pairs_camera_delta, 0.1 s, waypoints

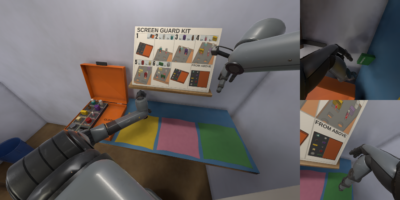R 328 -76 460, 0 74 67, 57 -55 61, 96, tips 17 -13 122, 29 106 123, 6 107 125, -18 107 121. L -94 -10 830, -49 22 84, -38 82 -44, 24, tips 16 -19 124, 26 -74 125, 6 -44 75, -13 -40 67. Base. Head 35 42. Camera 629, 0 -74 -67

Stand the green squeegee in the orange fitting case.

R: position x=+0 y=+0 z=+0 | L: position x=+16 y=-5 z=+7 rotation rx=-2.0 ry=-3.5 rz=+0.2 grip=-1 thumb thumb_x=+0 thumb_y=+0 thumb_z=+0 index index_x=+0 index_y=+0 index_z=+0 middle middle_x=+0 middle_y=+0 middle_z=-1 ring ring_x=+0 ring_y=+0 ring_z=+0 | head pan=-0.3 tilt=+0.0
